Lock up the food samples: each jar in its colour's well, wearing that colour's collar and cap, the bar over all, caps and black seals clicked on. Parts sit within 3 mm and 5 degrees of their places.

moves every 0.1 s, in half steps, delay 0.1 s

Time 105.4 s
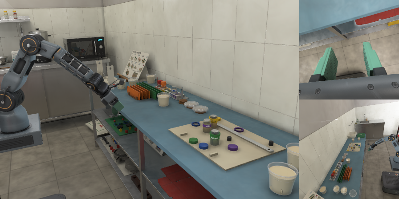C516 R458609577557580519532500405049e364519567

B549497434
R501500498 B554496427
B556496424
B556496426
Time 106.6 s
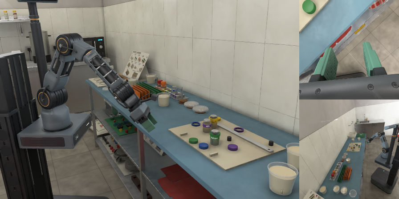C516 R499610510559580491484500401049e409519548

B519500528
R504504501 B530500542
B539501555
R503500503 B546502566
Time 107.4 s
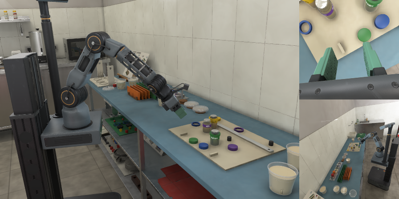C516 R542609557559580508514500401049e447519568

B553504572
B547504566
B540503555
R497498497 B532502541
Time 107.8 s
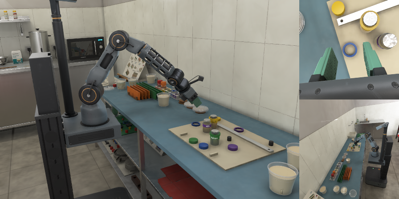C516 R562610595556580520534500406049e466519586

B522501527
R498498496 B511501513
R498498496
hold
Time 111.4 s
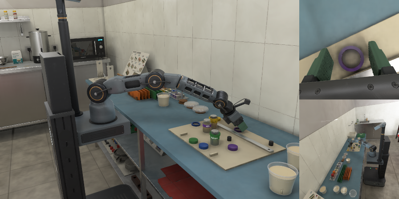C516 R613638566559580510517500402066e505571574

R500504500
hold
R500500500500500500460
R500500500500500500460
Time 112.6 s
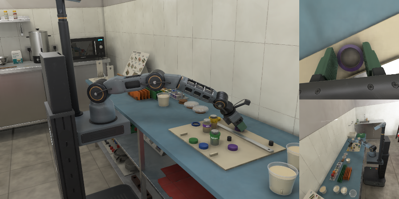C516 R613636566559580510517500402047e505568574

R446438498500498500500
R423434497500496500500
R409440498500494500500
R401450499500492500500
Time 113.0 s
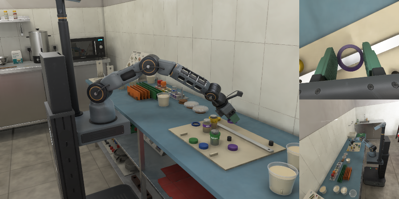C516 R599623565560579512520500402047e495544574

R396460497500492503500
R395474496500494503500
R395486496502494501500
R405498497500494500500
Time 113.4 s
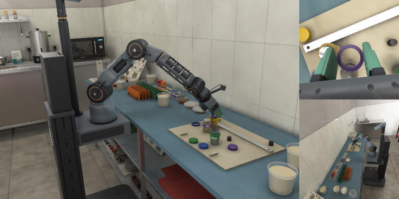C516 R574617564559579515525500403047e480527574

R423504497499494502500
R450510499
R472512499
hold
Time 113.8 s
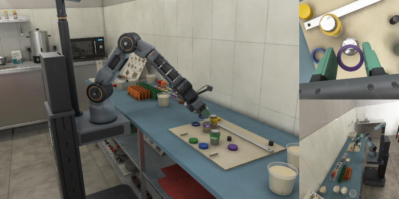C516 R564618564558580516527500404047e474522574

R497504500
hold
hold
R513502503
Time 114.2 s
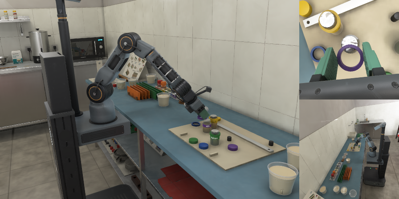C516 R564619564558580516527500404047e474522574

R526504507
R532510509500498500500
R529516506
R519522503
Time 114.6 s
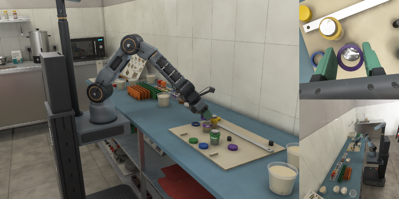C516 R570621565558580516528500404047e478526574

R507528501
R500526500
R498522499
R498512499
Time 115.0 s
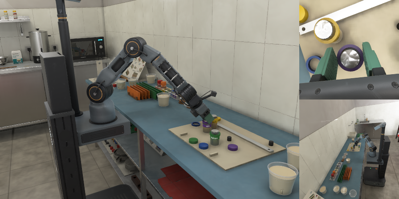C516 R571626565558580516527500404047e481528573

R499506502
hold
hold
R500500500
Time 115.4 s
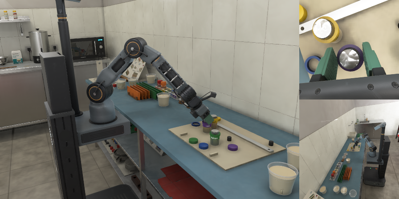C516 R570626565558580516527500404047e481528573

hold
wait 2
R500500500500500500510
R500500500500500500507
hold
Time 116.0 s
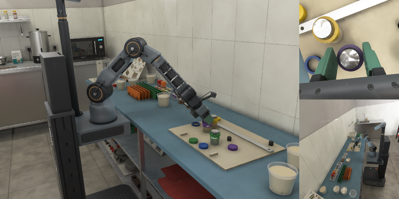C516 R570626565558580516528500404051e481528573

hold
hold
R500490500
R500478500
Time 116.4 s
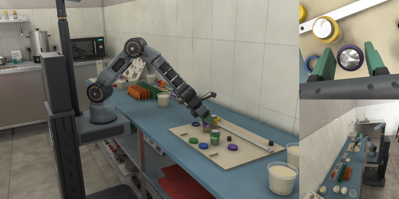C516 R570626565558580516528500404054e481528574

R505468491
R508466478501498498506
R519472450501494496500
R530482426501490496500
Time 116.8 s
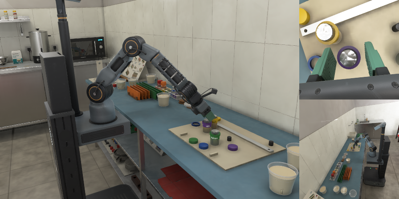C516 R572620562558579517529500404054e479527572

R539496409501488496500
R540502405502488494500
R539508404502488494500
R539512404502488494500
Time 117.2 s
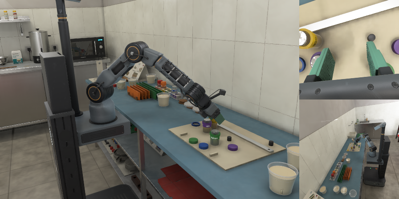C516 R580619543559577524537500407060e485538560

R539520407501488493500
R539524409501490493500
R532532427501492496500
R523538446501494496500
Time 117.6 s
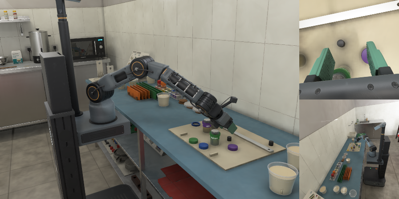C516 R588624524560574530545500410060e491557549

R513534469
R507526485
R503514497
R500506500500500500500
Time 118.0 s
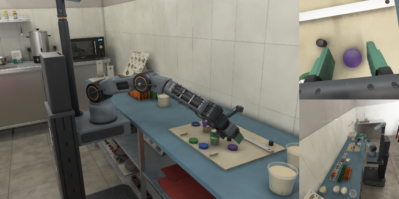C516 R591630518560573532547500411060e493566546

hold
hold
R503508500
R503518500
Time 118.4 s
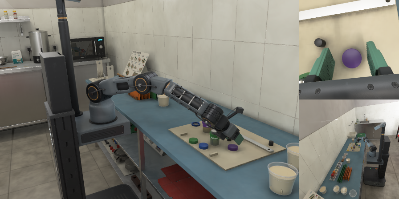C516 R591631518560573532547500412060e493567546

R502528501
R500532503
R502528501
R502518501
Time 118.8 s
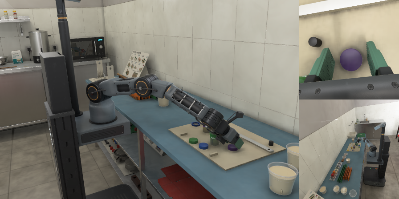C516 R591637518560573532547500412060e494571546

R500510500
hold
hold
R500498500500500500460
R500498500500500500460
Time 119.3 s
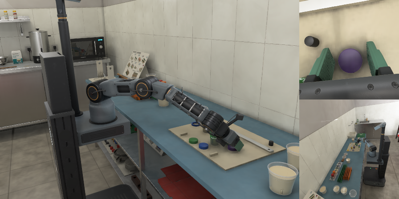C516 R591638518560573532547500412060e494572546

R500500500500500500460
hold
hold
R500500500500500500460
R500500500500500500460
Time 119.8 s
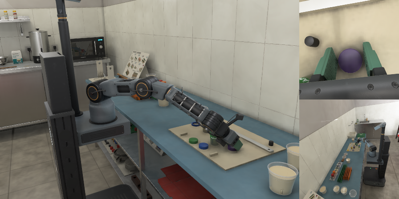C516 R591638518560573532547500412044e494572545

R500500500500500500490
R500498500500500500490
R500486500500500500490
R499468502
R495440506500498500500
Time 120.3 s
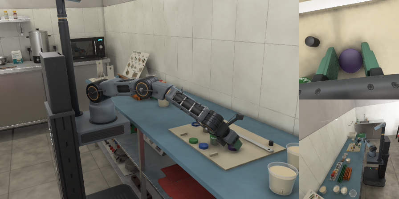C516 R591636518560573532547500411043e494570546

R493418515500492500500
R481414534500484500500
R470430553500476500500
R462458568500468500500
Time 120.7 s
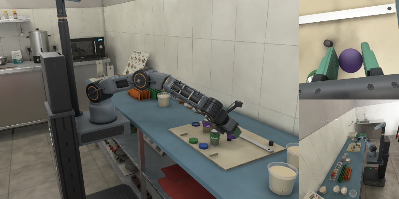C516 R588621523558573536553500415043e490555549

R457484577502462501500
R455498580502460501500
R453500581500460500500
R453500581500462500500
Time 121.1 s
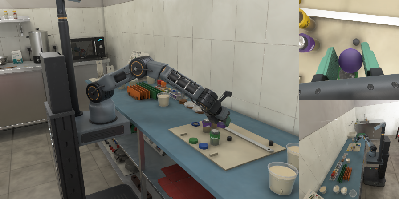C516 R578616541545573552576499435043e488546554

R455502580499462502500
R457504574499464502500
R462506565502468501500
R473506546502476501500
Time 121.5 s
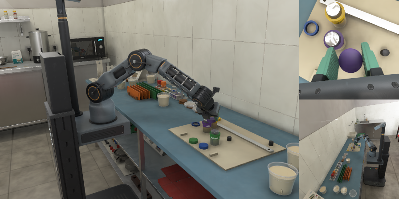C516 R570617555532573560589499454043e486540559

R485506527500486500500
R492506512500494500500
hold
hold
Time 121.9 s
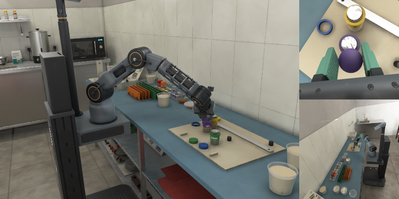C516 R567618560526573563593500462043e487539560

hold
R504502511
R509502521
R514504533
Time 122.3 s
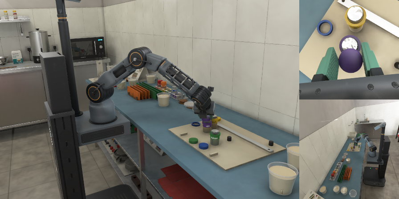C516 R567618562526573563593500462043e487539561

R515508537
R512516529
R505522512
R500526503
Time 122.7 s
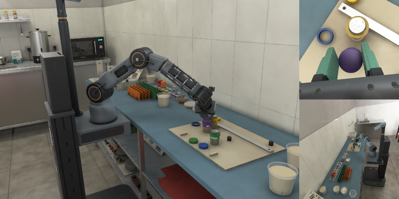C516 R570622568526573563593500462043e489541563

R502526501
R502522501
R500524500
hold
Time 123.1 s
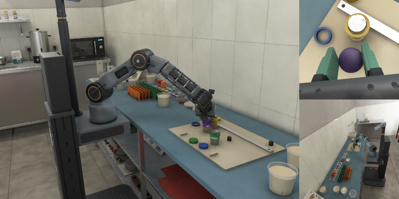C516 R570623568526573563593499462043e490542563

hold
R502516501
R500508503
R499506502
hold
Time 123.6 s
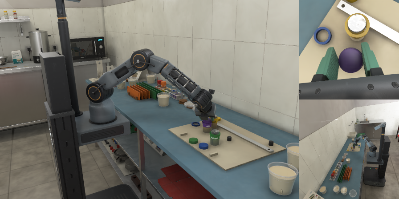C516 R570623568526573563593499462043e490542563

hold
R500492500
R500476503
R499444510
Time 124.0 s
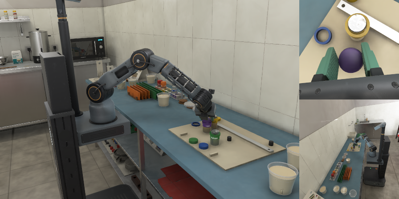C516 R570620568526573563592500462043e489541564

R496422523500498500500
R492418546
R489430570500496500500
R488450590
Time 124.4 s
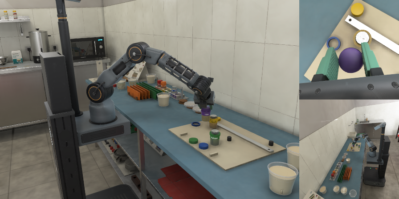C516 R568606577525573563593500463043e483531570

R486466599502496501500
R486476602502496501500
R486480604500496500500
R486482604501496498500
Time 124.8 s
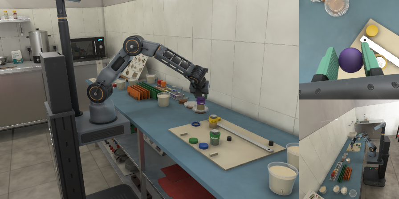C516 R565599602523573564594500466043e479525579

R486480604501496498500
R485480603500496500500
R485480603502496501500
R485480603502496501500
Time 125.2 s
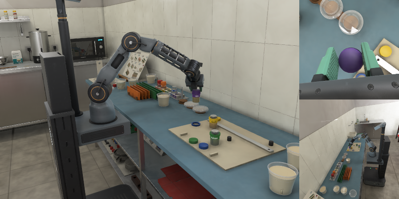C516 R562596621522573565595500469043e475522588

R486482604500496500500
R486480604500496500500
R486480604501496498500
R485480603501496498500
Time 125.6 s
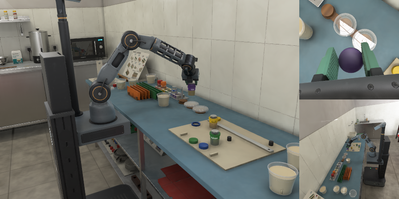C516 R559592644520573565596500471043e473521596

R485480603500496500500
R485480603500496500500
R486480604502496501500
R486480604502496501500
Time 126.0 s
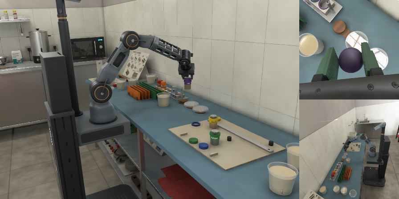C516 R556588666518573566597500474043e472522604

R486482604500496500500
R485480603501496498500
R485480603501496498500
R486480602501496498500
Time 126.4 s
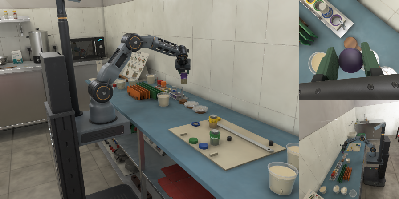C516 R553584688516573566597500477043e474526614

R486480604500496500500
R485480603502496501500
R485486603502496501500
R488508596501496498500
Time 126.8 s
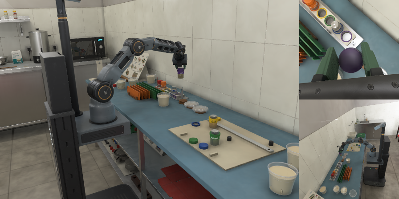C516 R549580710513574566598500480043e476535625

R489534586501496498500
R492564567
R495586546
R498600527
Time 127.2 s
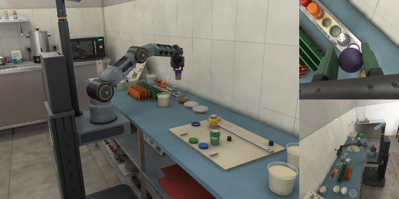C516 R547595726513573567598500482043e479547634

R500600516
R499588507500498500500
R500572503
R501548498
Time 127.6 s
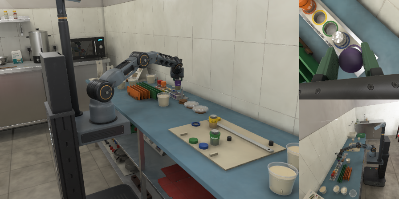C516 R547611728512573567598500483043e481555637

R501530498
R498512499
R498504499
hold
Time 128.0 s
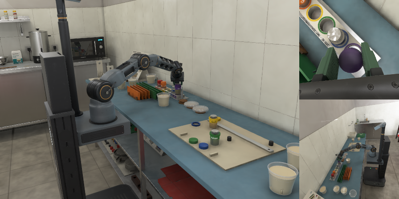C516 R547616728512573567598500483043e482556638

hold
R505502510
R506506518
R504516520
R502520513
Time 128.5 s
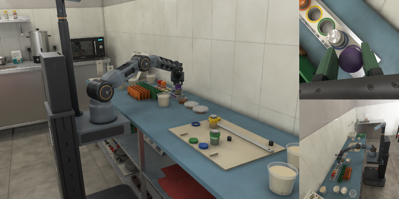C516 R548617730512573567598500483043e483561639

R503524505
R502526501
R500524500
R500518500
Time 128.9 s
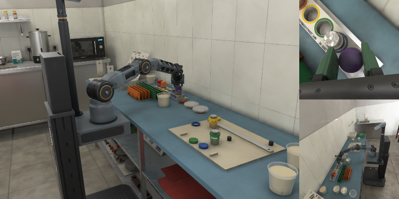C516 R548622731512573567598500483043e483565640

R500510500
hold
hold
R500502500500500500510
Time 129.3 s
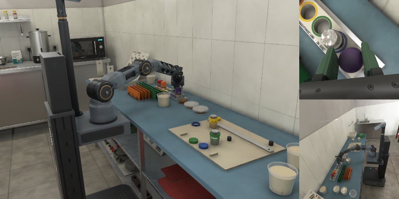C516 R548624731512573567598500483043e483565640

R500502500500500500506
hold
hold
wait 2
R500490500
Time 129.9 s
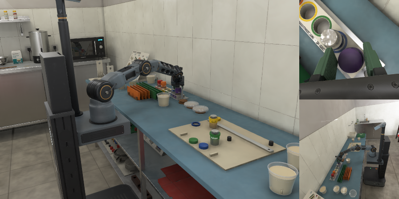C516 R548624731512573567598500483049e483565641

R500478500
R501462487
R499448467
R500448439499502502511
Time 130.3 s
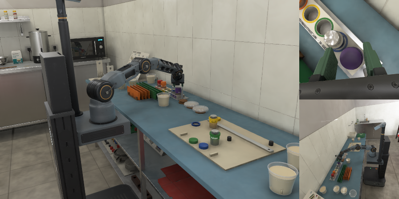C516 R548617728512573567598500482049e482558638

R499466412497502500500
R500488394
R499498388496500502500
R500504387
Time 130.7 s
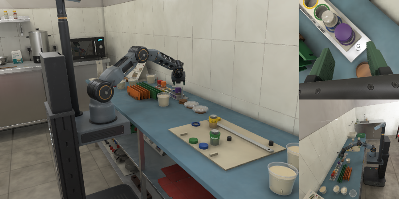C516 R548612708513574566598500481060e480541627

R499506388496500502500
R500506387497502500500
R499506388497502500500
R500508387496500502500
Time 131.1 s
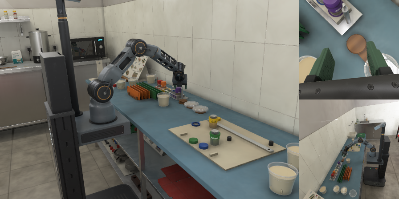C516 R548613681513575564598500480060e478531616

R502508388496500502500
R501508389496502502500
R499508388
R500508387496500499500
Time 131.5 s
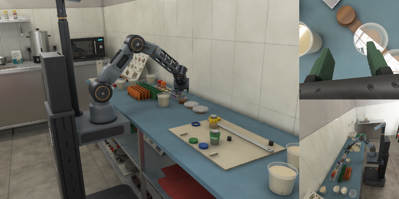C516 R548614660513576563598500479060e477526605

R500510387494500500500
R499510388
R499510388496500502500
R500510387
